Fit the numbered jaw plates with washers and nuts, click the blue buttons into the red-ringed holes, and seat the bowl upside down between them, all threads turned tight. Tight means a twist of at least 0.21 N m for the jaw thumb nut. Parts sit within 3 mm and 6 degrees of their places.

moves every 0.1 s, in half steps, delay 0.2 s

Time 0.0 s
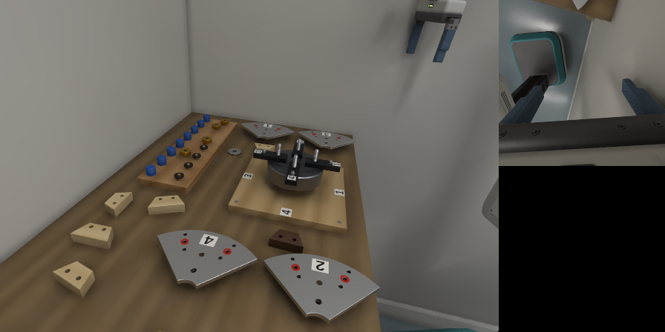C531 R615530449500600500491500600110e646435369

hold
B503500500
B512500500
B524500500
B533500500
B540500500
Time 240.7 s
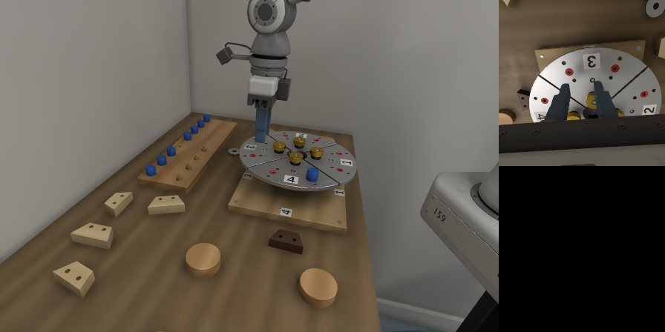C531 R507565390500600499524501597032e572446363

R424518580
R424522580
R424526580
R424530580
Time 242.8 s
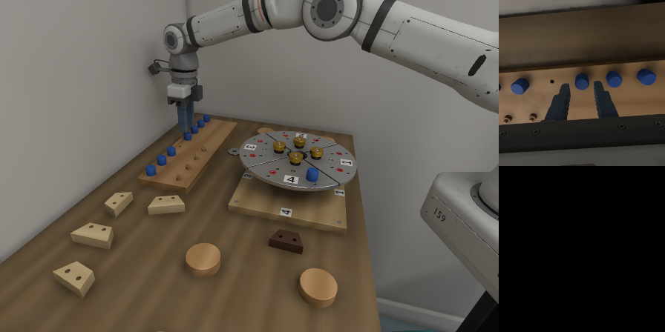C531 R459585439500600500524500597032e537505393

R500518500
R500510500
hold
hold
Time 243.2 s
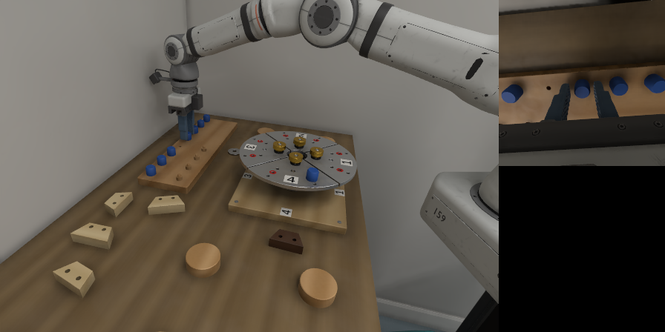C531 R459591439500600500524500597032e536508393

R502500501500500500468
hold
R500500500
hold
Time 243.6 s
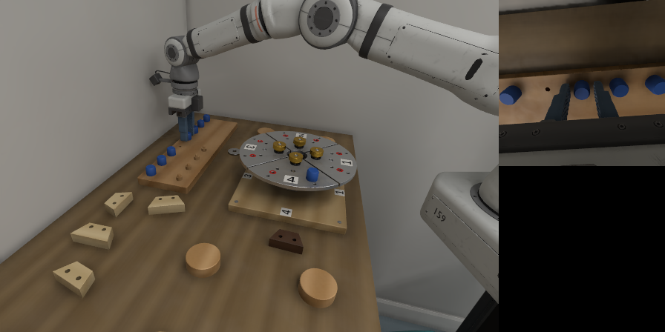C531 R459592440500600500524500597029e536508393

hold
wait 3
R500482500
R503462499
R512444491
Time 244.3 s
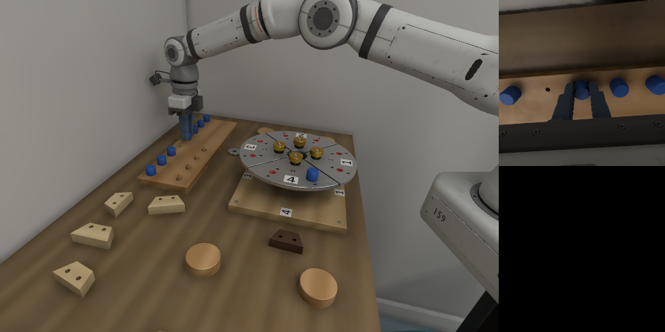C531 R459591439500600500524500597020e536508393

R526436481
R549442462
R572454444
R585458435
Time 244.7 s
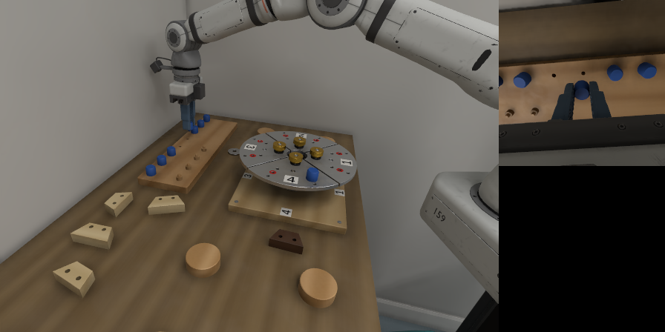C531 R462581438499600500524500597020e539497391

R588462434
R588464434
R586464433
R586468433
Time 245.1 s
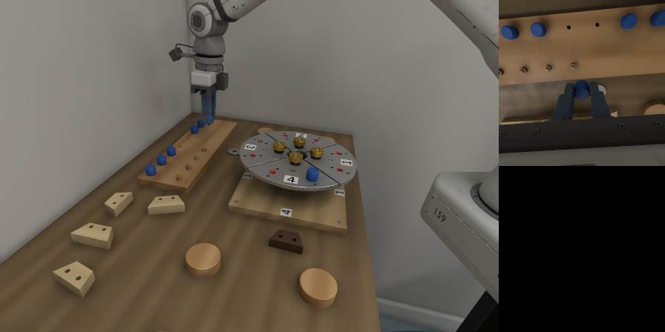C531 R479572425499600500524500597020e551471383

R589474433
R589482433
R590488431
R590494431
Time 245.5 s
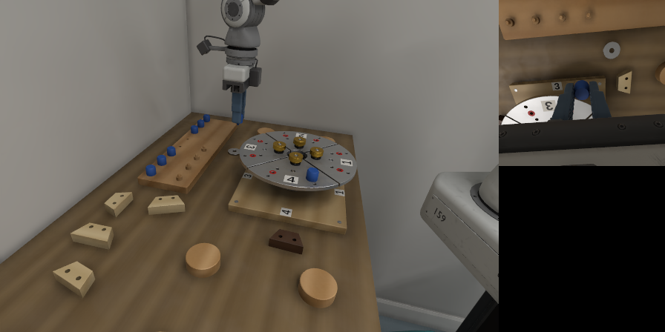C531 R498565410499600500524500597020e565453373

R590496431
R590498431
R589500433
R589500433
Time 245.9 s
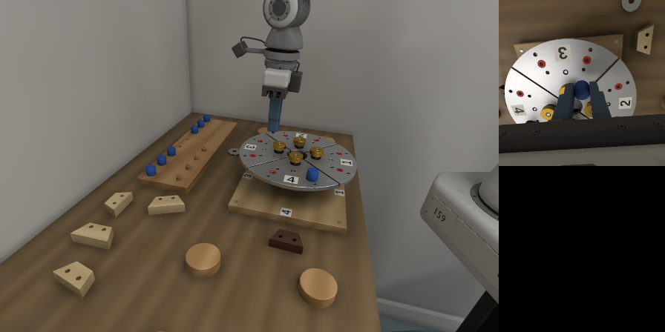C531 R518563395499600500524500597020e580443364

R588498434
R579498441
R564502450
R542516467
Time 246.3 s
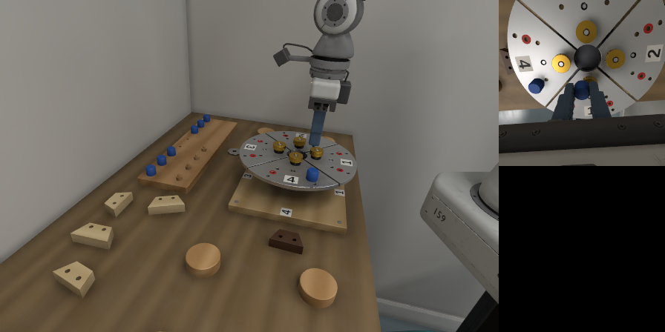C531 R538563381499600500524500597020e595436355

R522528483
R509528494
R501518498
R501510498
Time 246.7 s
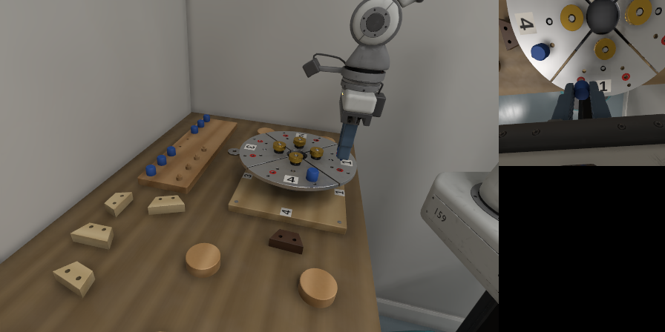C531 R548567373499600500524500597020e600434351

hold
hold
hold
R500500500
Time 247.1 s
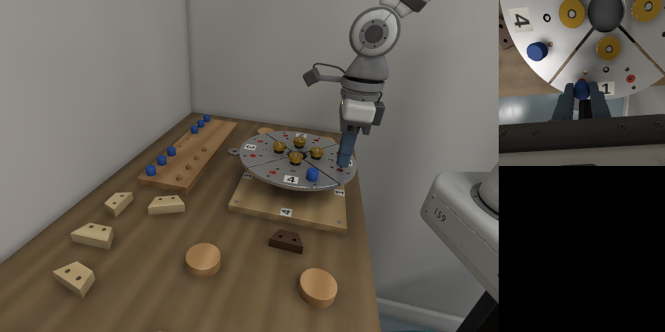C531 R548569373500600500524500597020e598435352

R500502500
R500504500
R500506500
R500508500
R500508500
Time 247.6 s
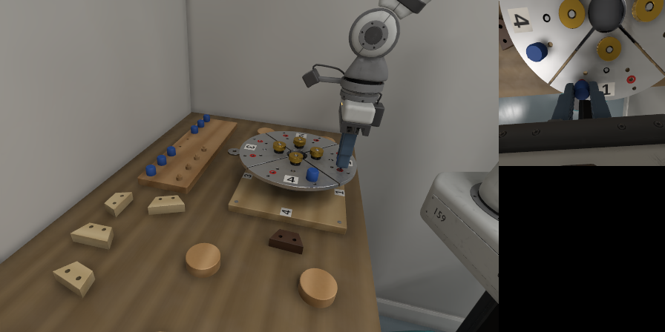C531 R548570373500600500524500597020e597435353

R500508500
R500508500
R502508501
hold
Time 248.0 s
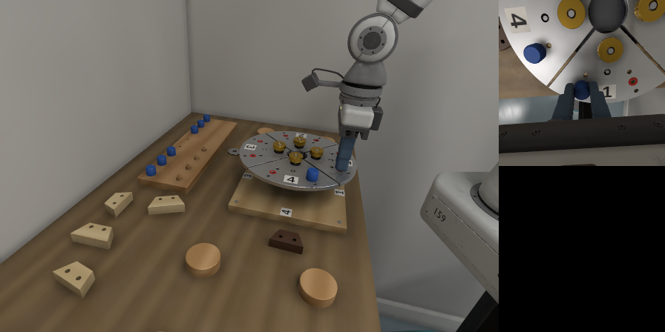C531 R548572373499600500524500597020e595435353

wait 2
R502506501
R502512501
R502518501
R502522501
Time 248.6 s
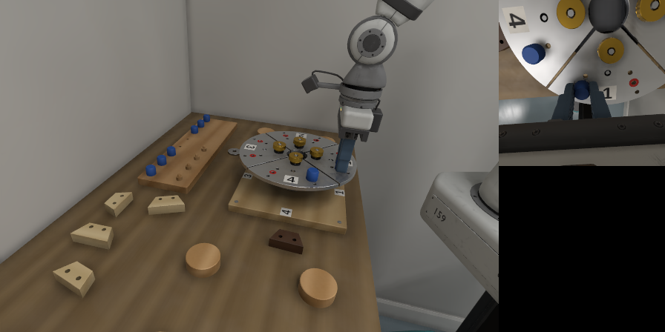C531 R548573373499600500524500597020e595436354

hold
R502522501
hold
hold
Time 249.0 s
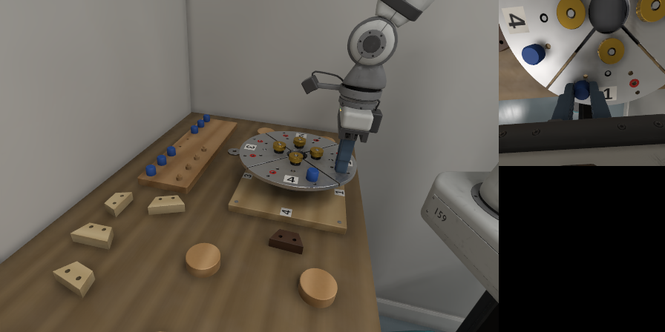C531 R548573373499600500524500597020e594436354

R502516501
R502510501
R502506501
R502502501
hold
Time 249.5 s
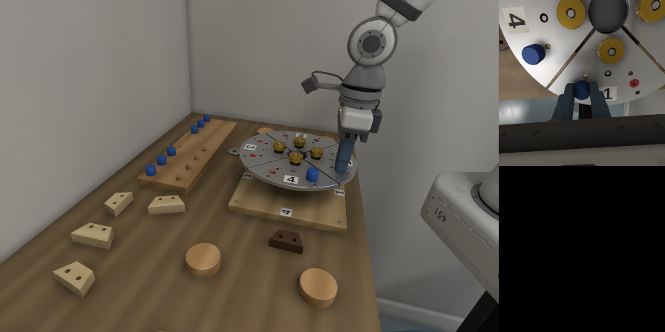C531 R548573373499600500524500597020e594436354

hold
R502502501501500498512
hold
hold
hold
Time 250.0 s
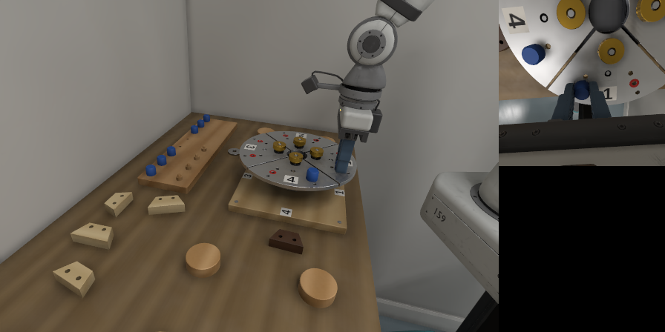C531 R548573373499600500524500597023e594436354

R500490500
R500472500
R491462506
R477464521
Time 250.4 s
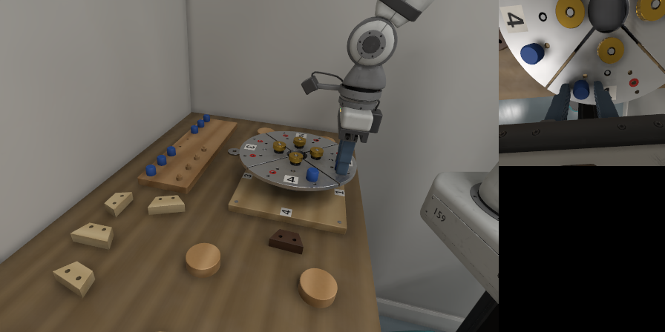C531 R548572373500600500524500597032e595436354

R457476539
R437490560
R425500571
R420504575
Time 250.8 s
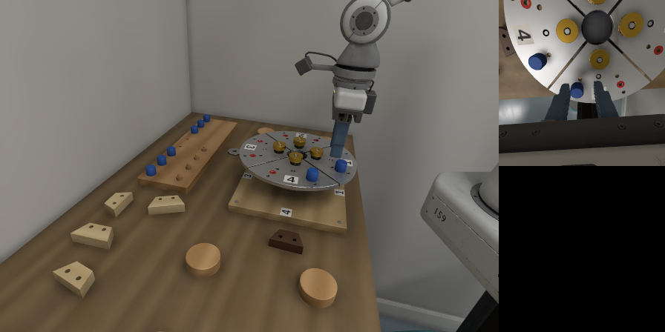C531 R543565377500600500524500597032e597435353

R418502576
R418502576
R418502576
R419504577
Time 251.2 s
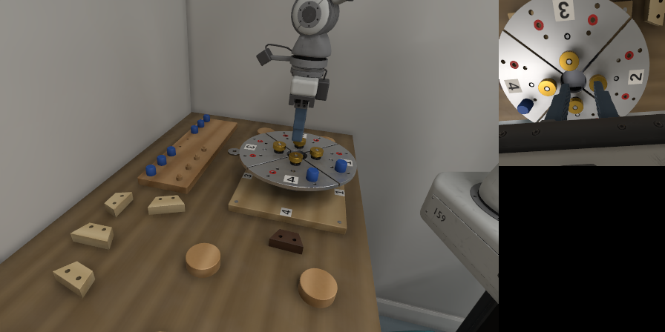C531 R526565393500600500524500597032e584441363

R419508577
R419512577
R419516574
R419520574
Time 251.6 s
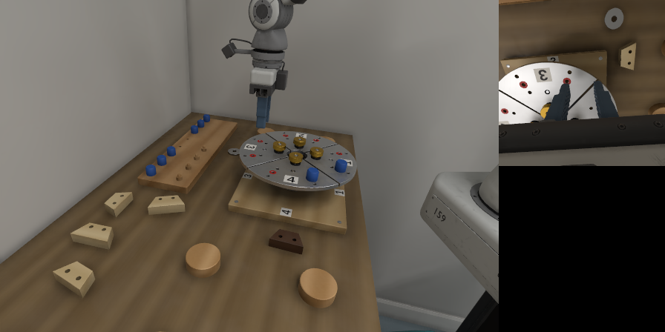C531 R508566410500600500524500597032e570450373

R420524575
R420526575
R421528574
R421528574
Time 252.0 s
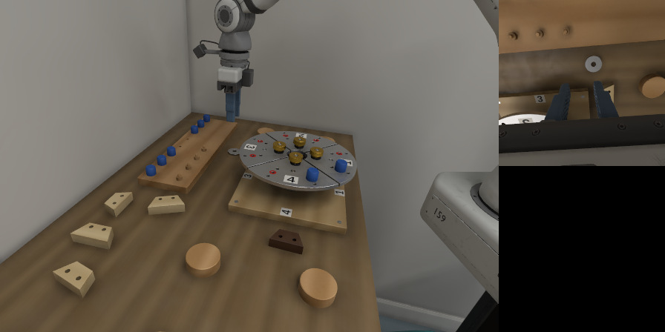C531 R490570426500600500524500597032e557465383

R424526570
R431524563
R440524555
R456528541
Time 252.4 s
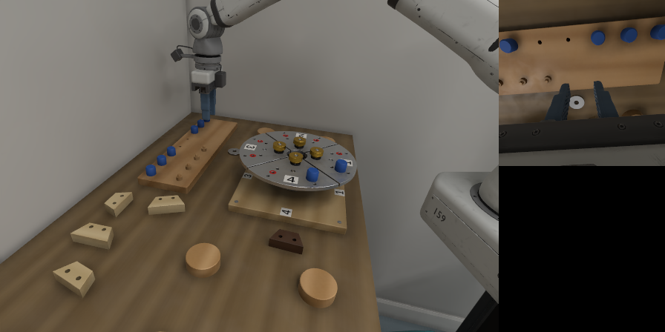C531 R473576442501600500524500597032e545487393

R471532527
R487524513
R495514504
R500506500
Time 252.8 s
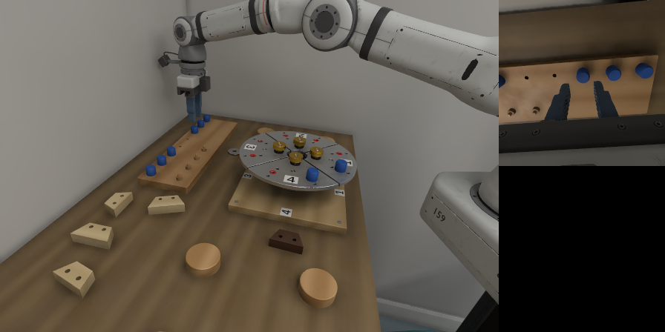C531 R463582451500600500524500597032e539512399

hold
R500500500
hold
hold
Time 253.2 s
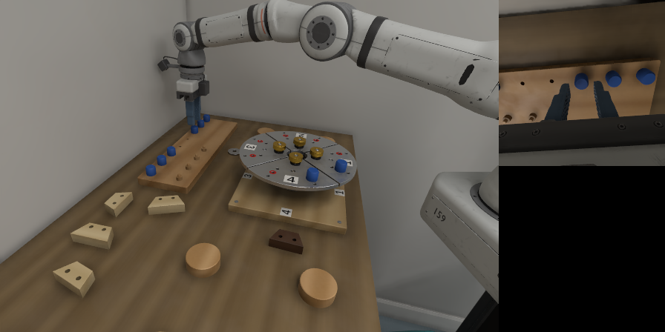C531 R462584452500600500524500597032e538514399

R500512500
R500524500
R501530498
R501526498
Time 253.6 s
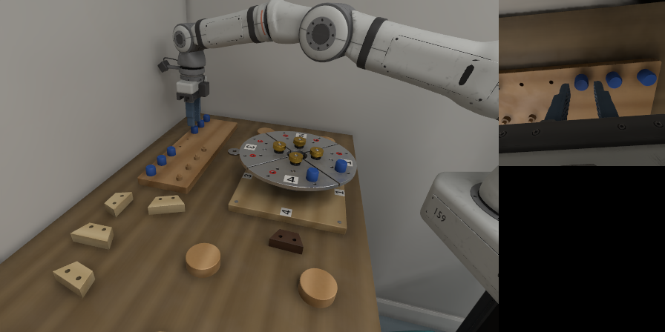C531 R462586452500600500524500597032e538515399

R500518500
R499510502
hold
R500500500
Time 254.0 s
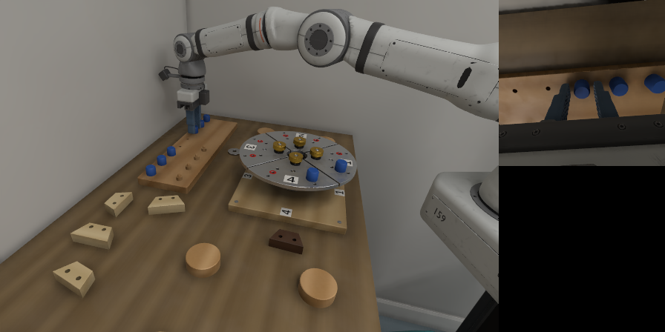C531 R462591452500600500524500597032e538517399

R501500498500500500468
hold
R500500500
hold
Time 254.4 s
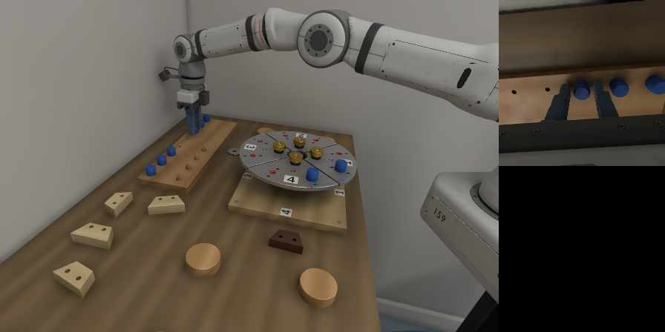C531 R462592452500600500524500597031e538517399

hold
hold
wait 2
R500482500
R503462499
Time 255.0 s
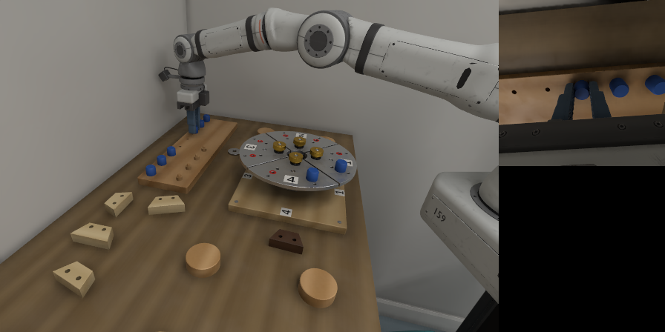C531 R462592452500600500524500597020e538518399

R511446493
R524440484
R545448469
R562460456
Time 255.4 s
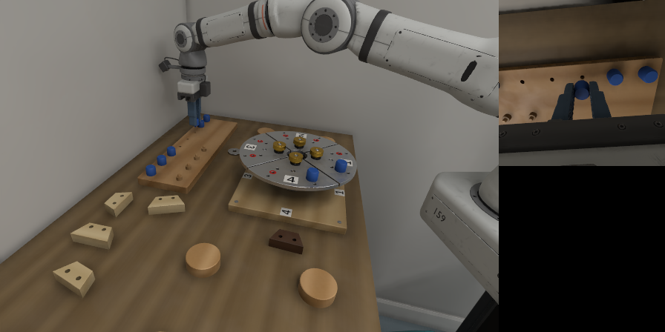C531 R464583451500600501524500597020e539511399

R575466448
R585468442498500499500
R590470438
R590470438
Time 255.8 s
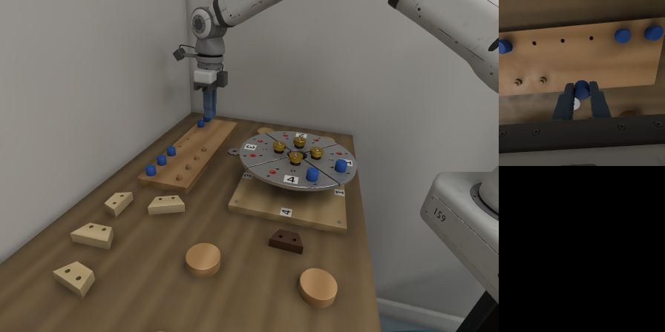C531 R478574441499600501524499597020e547484393

R590470438
R590470438
R590472438
R591478436
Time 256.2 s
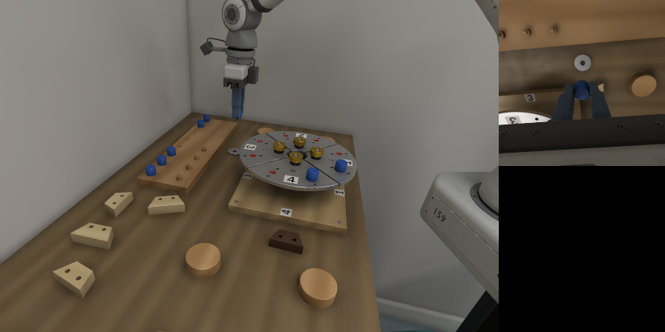C531 R497568428499600501524500597020e561462384

R591486436
R591492436
R593496438
R593498438
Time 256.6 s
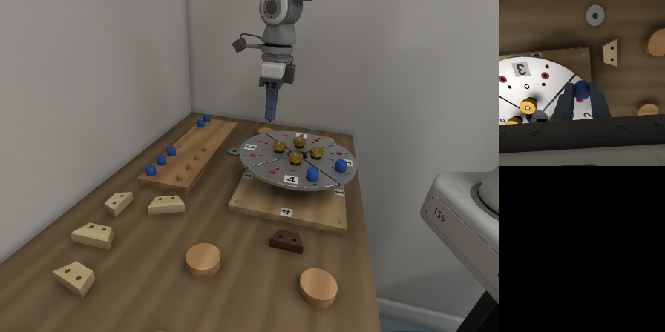C531 R517564414499600501524500597020e575448374

R591498436
R591498436
R582500443
R570500452
